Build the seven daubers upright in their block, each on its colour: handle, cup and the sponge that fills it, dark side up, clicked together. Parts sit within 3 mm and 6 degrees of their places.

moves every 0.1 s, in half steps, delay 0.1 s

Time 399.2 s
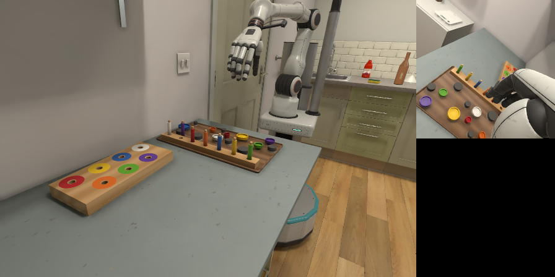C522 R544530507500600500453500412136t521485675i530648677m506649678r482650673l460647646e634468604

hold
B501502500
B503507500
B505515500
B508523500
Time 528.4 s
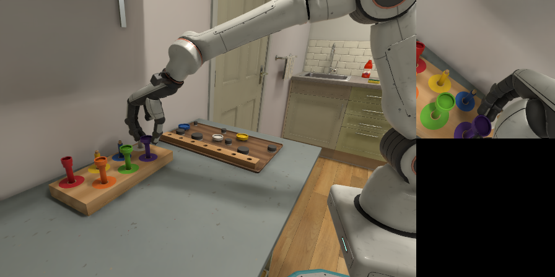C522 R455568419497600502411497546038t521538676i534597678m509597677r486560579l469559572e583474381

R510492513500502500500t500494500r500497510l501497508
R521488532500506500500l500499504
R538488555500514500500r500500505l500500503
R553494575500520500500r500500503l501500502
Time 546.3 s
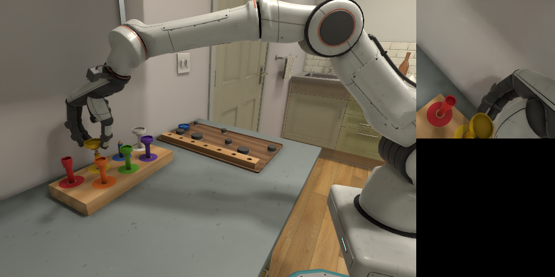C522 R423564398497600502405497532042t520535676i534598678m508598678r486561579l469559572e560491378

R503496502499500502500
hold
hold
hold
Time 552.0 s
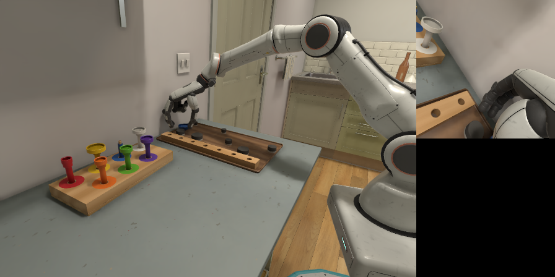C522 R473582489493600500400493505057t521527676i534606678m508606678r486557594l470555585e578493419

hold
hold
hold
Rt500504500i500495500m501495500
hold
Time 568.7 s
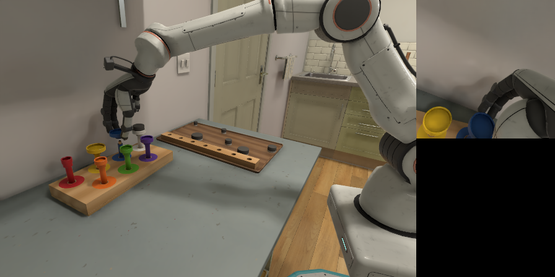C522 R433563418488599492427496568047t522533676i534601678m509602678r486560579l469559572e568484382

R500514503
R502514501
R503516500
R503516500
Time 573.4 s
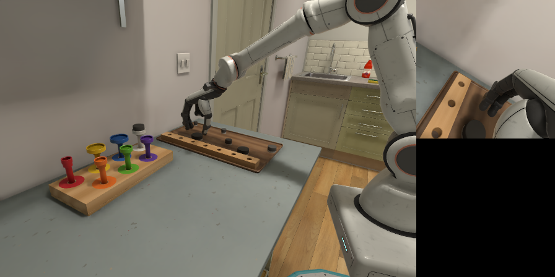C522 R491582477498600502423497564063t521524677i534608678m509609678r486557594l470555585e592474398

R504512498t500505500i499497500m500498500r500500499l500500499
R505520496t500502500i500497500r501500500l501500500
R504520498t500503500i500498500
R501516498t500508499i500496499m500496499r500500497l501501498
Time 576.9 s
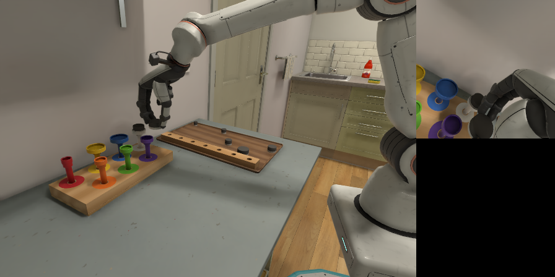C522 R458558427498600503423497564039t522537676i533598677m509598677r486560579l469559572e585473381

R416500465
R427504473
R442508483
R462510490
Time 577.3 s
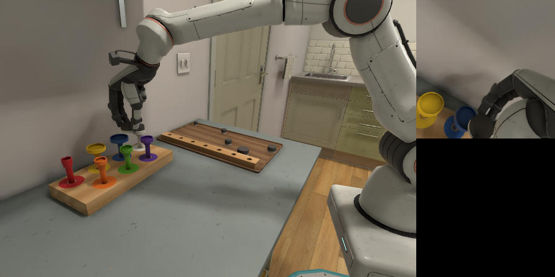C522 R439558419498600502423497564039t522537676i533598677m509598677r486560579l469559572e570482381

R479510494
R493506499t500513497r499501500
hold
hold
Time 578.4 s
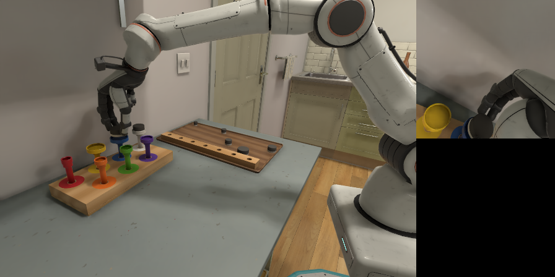C522 R433560417497600502423496564040t521536676i533598677m509598677r485561580l469559572e565486381

hold
R502502501t501522495i499490498m500490497l501500501
R502508501t502529492i499486497m500486495
R502514501
R502518501t502529491i498485496m500485495
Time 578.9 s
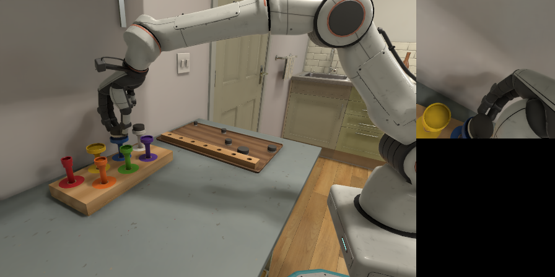C522 R433561418497600502423496564039t521537676i534597678m509598677r485561580l469559572e565486381

R502528501
R503540500
R504550501
R506564499t504530492i498486497
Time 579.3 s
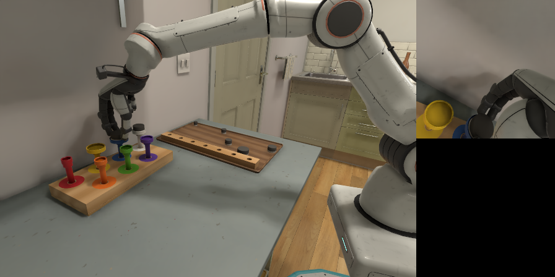C522 R433565418496600503423495563039t520537676i534597677m509598677r485561580l469559573e565487381

R506566499
R506562499
R504544501
R504522501
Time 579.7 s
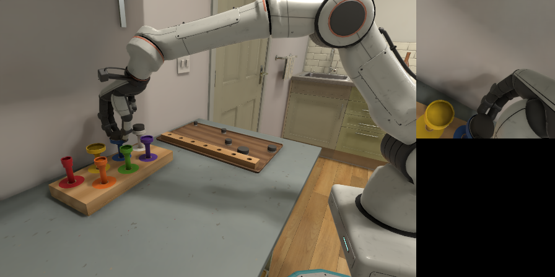C522 R433566418495600503423494563039t519537675i534597677m509598676r485561580l469559573e565487381

R504502501
R504488501
R504486501
hold
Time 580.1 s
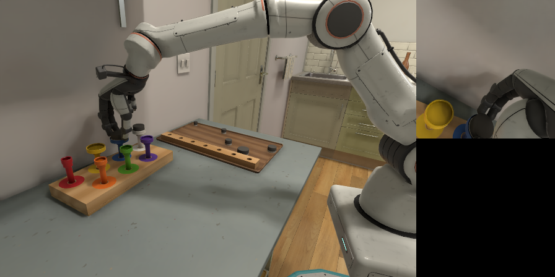C522 R433565418497600502423496564039t520537676i534597678m509599677r485561580l469559573e565487381

R503492500
hold
hold
R502502501t502524493i498488497m499488496
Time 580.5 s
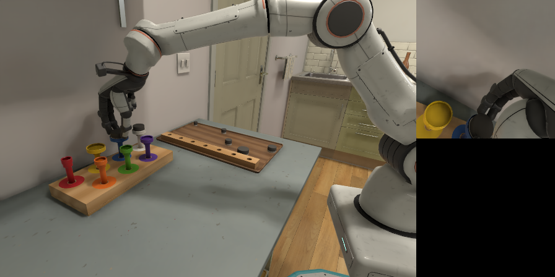C522 R433563417497600502423496564039t520537676i534597678m509599677r485561580l469559573e565487381

R502506501t501509498i499495499m500495499l500500499
Rt500499500i500501500m500501500l500500501
Rt500499500l500500501
Rt500499500i500502500m500502500l501500500
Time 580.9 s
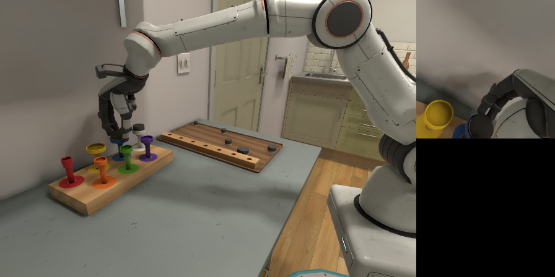C522 R433565418497600502423496564041t520536676i534598678m509599678r485561580l468559572e565487381

R502498501t500499500i500502500m500502500l501500500
Rt500494500i500505500m500505500r500499501l501499501
R503496502t501493500i500506500m500506500r500499502l501497504
R509482507500502500500i499504500m500504500r500497509l502496506
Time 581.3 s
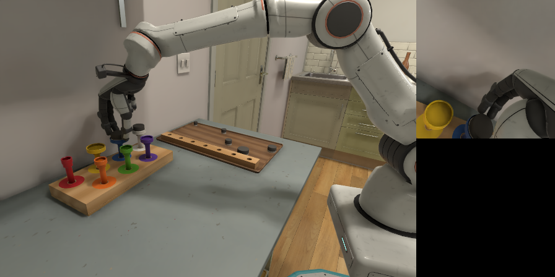C522 R433565418497600502423496564050t520532676i534602678m509604678r485560581l469559573e565487381

R518468516m499500500r500499506l501498507
R538462540500506500500m500499500r500499504
R559468564500512500500r500500503l501499503
R571480578500516500500r500500503l501500502
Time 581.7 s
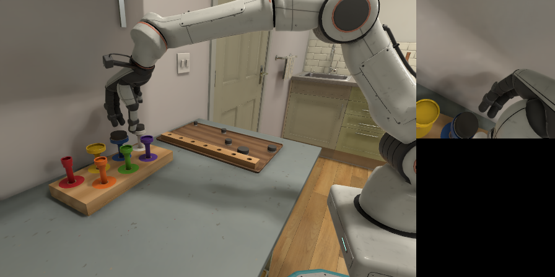C522 R439558424497600503425496566056t521528676i533605678m509606678r485558588l469556580e568484382

R572490584500518500500r500500503l501500503
R571500588498522499500r500500503
R571504591498524499500l500500502
R567510590501524498500r500499502
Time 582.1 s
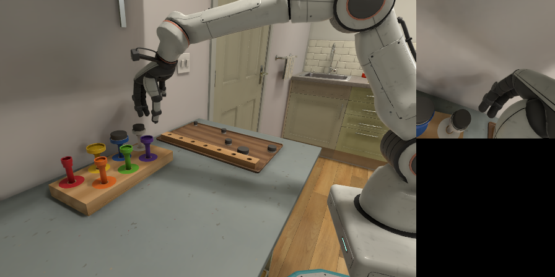C522 R454557442497600502436497577056t521528676i533605678m509606678r486558592l470555584e577479385

R563514592501526498500r500499502
R558518591501528498500
R556520594502528497500
R555524596501526498500
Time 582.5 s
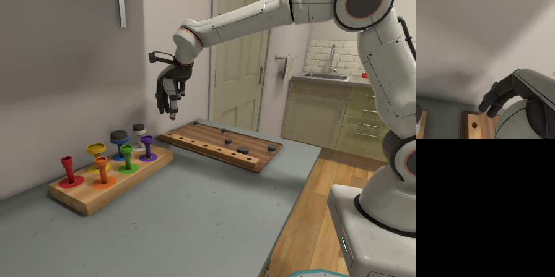C522 R467560463498600502452497588056t521528676i533605678m509606678r486557594l469555584e580478390

R551526598501526498500
R548528598501526498500l501500500
R545530596503526500500
R542534599503524500500
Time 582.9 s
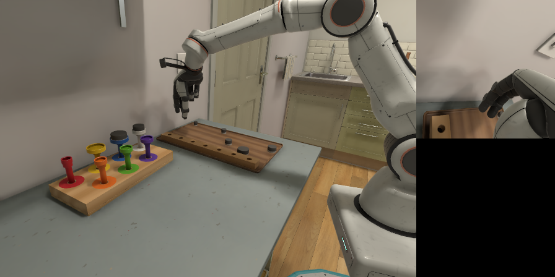C522 R477566484499600502470498596056t521528676i533605678m509606678r486557594l470555584e578481398

R538534598503522500500
R533538597501520498500
R531540593503516500500
R526538581503512500500
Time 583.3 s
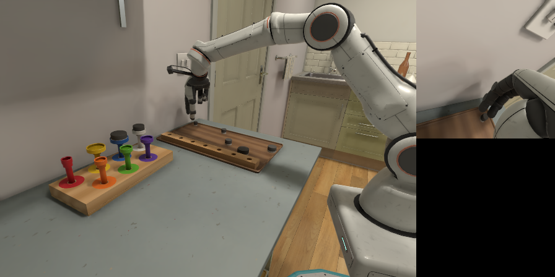C522 R485575506500600502486498599056t521528676i533605678m509606678r486557594l470555585e574488408

R521530564503510500500
R513522545
R506516525
R503506510502502501500
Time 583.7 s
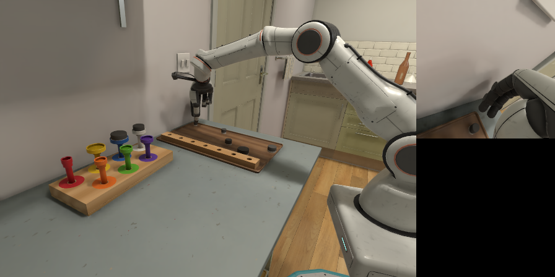C522 R488581519500600503492498600056t521528676i533605678m509606678r486557594l470555585e572497416

R502500501
hold
hold
hold
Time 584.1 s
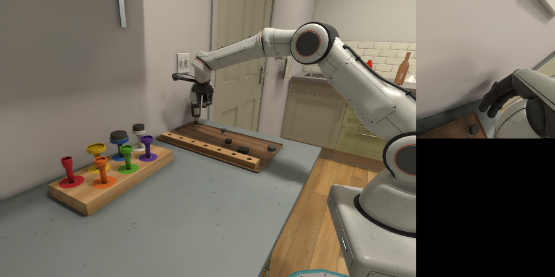C522 R488582520500600503493497600056t521528676i533605678m509606678r486557594l470555585e571498417

hold
R500496497
hold
R501496496
hold
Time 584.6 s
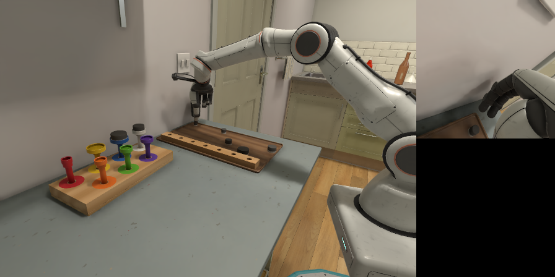C522 R488582519500600503493497600056t521528676i533605678m509606678r486557594l470555585e571497417

hold
R501498498
Rt500505500i500495500m500495500
Rt500510500i500489500m500489500
Rt500511500i500488500m500488500
Rt500510500i500489500m500489500
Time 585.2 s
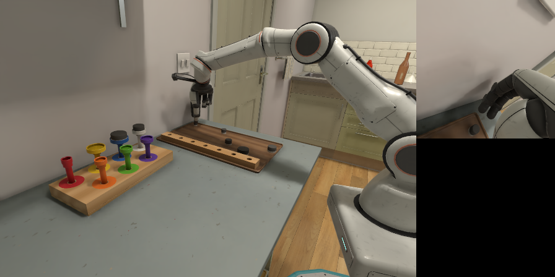C522 R488582519500600503493497600047t521532676i533600678m509601678r486557594l470555585e571497417

Rt500507500i500495500m500495500
Rt500502500i500497500m500497500
Rt500502500
Ri500497499m500498499r500500499
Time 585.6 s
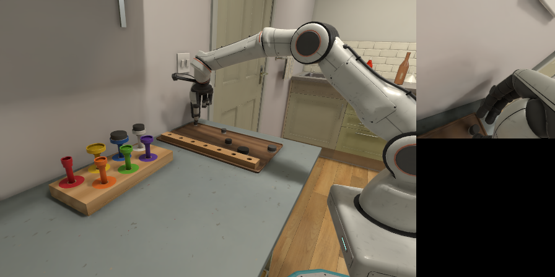C522 R488582519500600503493497600026t521542676i533589678m509590678r486557594l470555584e571497417

Rt500500501i500499500m500499500r501500500
Rt500502500i500498500m500498500r500500499
R500502500t501507498i500497499m500497499r500500497l500501497
R499510502t500501500i500501500m500501500r499500500l500500501
R499518502r500500501l500500501
R500520500m500502501
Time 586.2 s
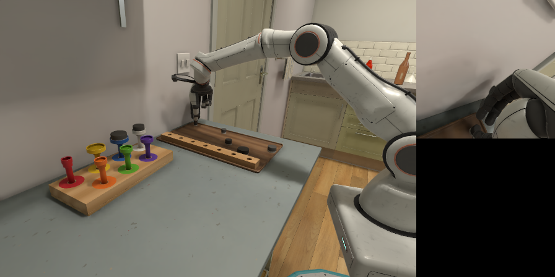C522 R488584520500600503493497600021t522546676i533588677m509588677r486557592l470556584e571498417

R501518498
R501512498
R501506498
hold
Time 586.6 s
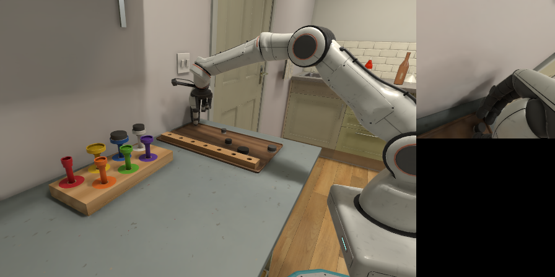C522 R487587520500600503493497600024t521544677i533589678m509590678r486557594l469555585e570499418

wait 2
R501500498t500506500i500496500m500495500
hold
Rt500506500i500495500m500495500
R502498497t500505500i500495500m500495500
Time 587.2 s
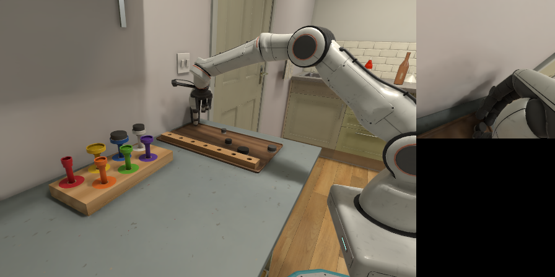C522 R487588520500600503493497600017t521548677i533587678m509586678r486557594l469555585e570500418

Rt500505500i500495500m500495500
R501498498t500502500i500495500m500499500
Rt500502499i500499500m500498499
Rt500508497i499498499m500496498r500500499l501500499
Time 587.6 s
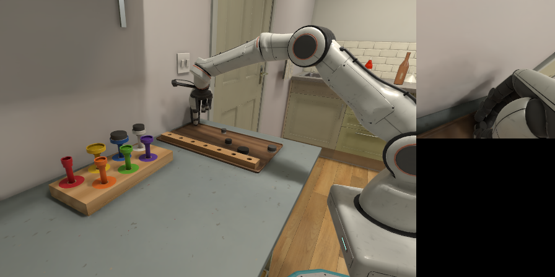C522 R487588520500600503493497600010t521551678i534582678m509583679r486557594l469555585e570499418

Rt501513496i499496498m499493497r500500496l501501496
R501496498
R501480496t501511497i499495498r500500496l501501496
R501460488501498498500r500500496l501501497
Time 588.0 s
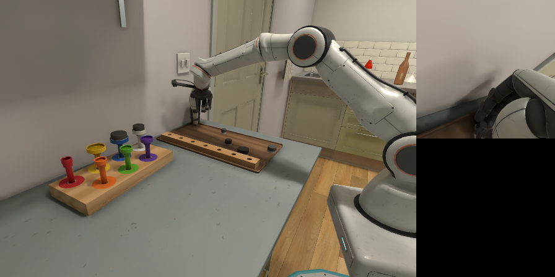C522 R487588520500600503493497600008t522552677i534582678m509582678r486557590l470556581e570500418

R503442464503496500500t501511497r500500496l501501497
R505438438500494500500m500495498r500501496l500501497
R504440417500490500500r500501496l500500497
R501450404498486499500t500512496m500494497r500501496l500501497
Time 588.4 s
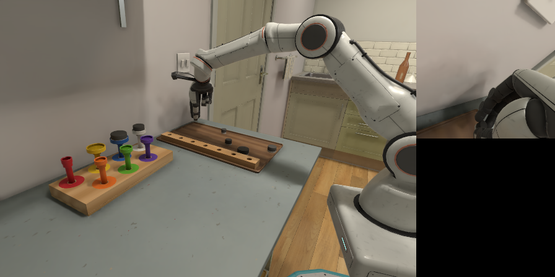C522 R488578513499600504490496599008t522552677i533582678m508582678r486557586l470557577e574492412

R497460396498484499500t500513496i499494498m500493497r499501496l500501497
R496466395498482499500t501515495i499493498l500501497
R491472394498478499500r499502498l500501498
R488474395498478499500r500502498
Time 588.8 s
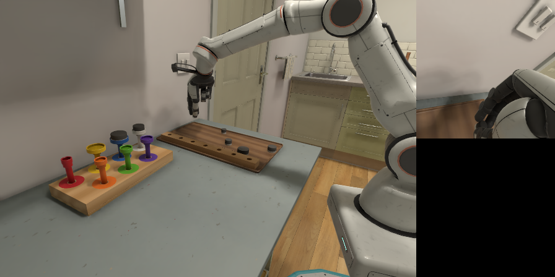C522 R488569492499600505479495598007t522553677i533582678m509582678r486558581l469559574e582480400

R484476394497476500500m499492497
R480480393497474500500
R474482394497472500500
R470484395498470499500
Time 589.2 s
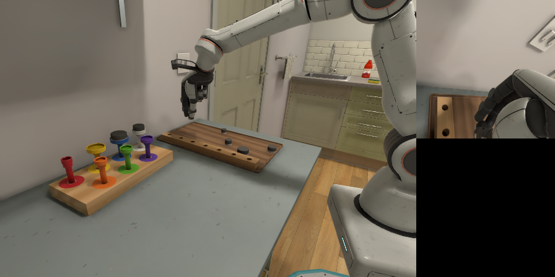C522 R484564469498600505461495592007t522553676i534581678m508582678r486560580l469559573e590473389

R464484396498470499500
R460486398497470500500
R456486400497468500500
R451488403497468500500
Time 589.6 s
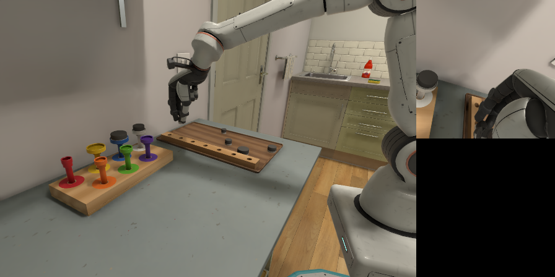C522 R477561447498600504442495582007t522553676i534581678m508582678r486560580l469559572e594470382

R447488405497468500500
R443490407497468500500
R438490411497470500500
R432492414497470500500
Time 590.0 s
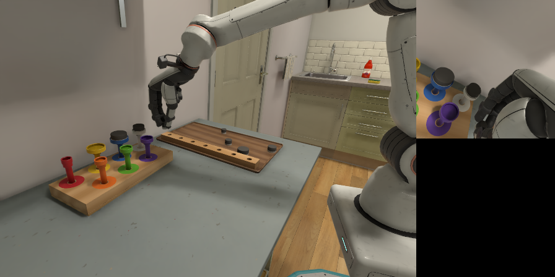C522 R466559426498600504425496566007t522553676i534581678m508582678r486560580l469559572e592470379

R430494417496470502500t500514496r499501499
R426494419498472503500
R422494424498474503500
R420496427499474502500
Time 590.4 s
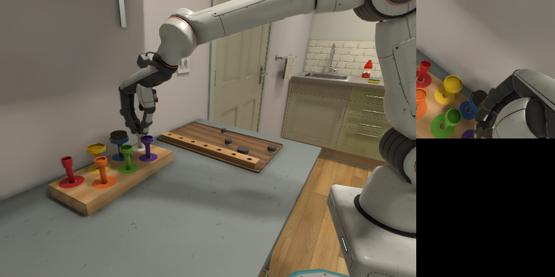C522 R451558408498600503413497548007t521553677i534581678m508582678r485561579l469559572e583474377

R419498432499476502500
R415500434498480503500
R414502438498482503500
R415504444498484503500
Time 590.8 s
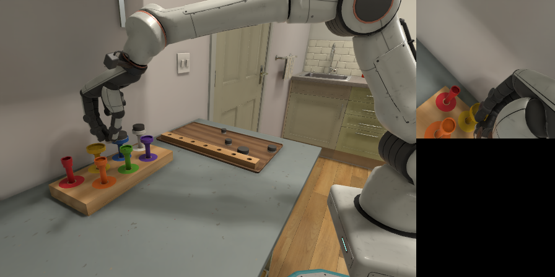C522 R433557393498600502406498533007t521553677i534581678m508582678r485561579l469559572e570482376

R426506452498488503500
R440508463499490504500
R458510475
R475510486500496503500
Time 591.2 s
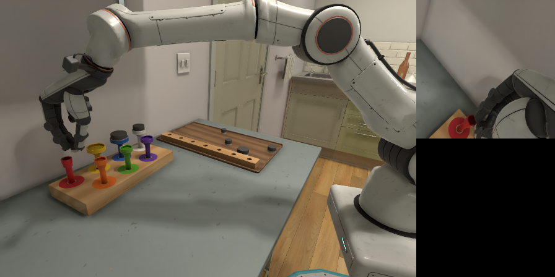C522 R417559382498600501403498523007t521553677i534581678m508582678r485561579l469559572e556495373

R490506497499498502500
hold
hold
hold
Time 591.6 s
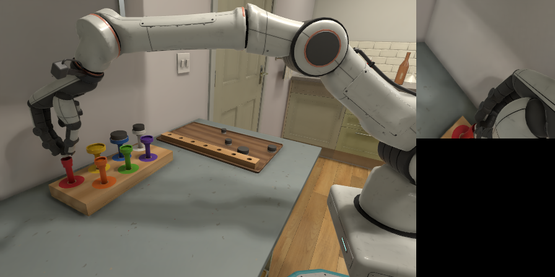C522 R414561380497600501402497522007t521553677i534581678m508582678r485561579l469559572e552499373

hold
hold
R503498502
hold
R502498504
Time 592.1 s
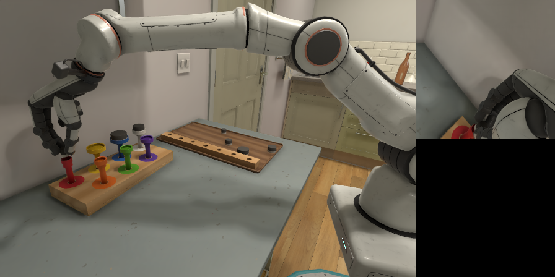C522 R414560380497600501402497522007t521553677i534581678m508582678r485561579l469559572e553499373

hold
hold
hold
R503502502t501522492i498489496m500489495r500500501
R503508502t502529488i497486494m500485492
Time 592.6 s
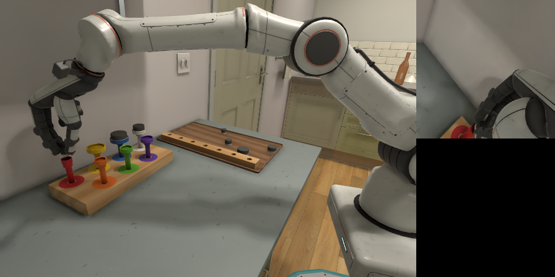C522 R413561380497600501402497522007t521553677i534581678m508582678r485561579l469559572e552499373

R502512501i497485494r500501500
R502518501t502530488m499484492
R502532501m499485493
R503542502
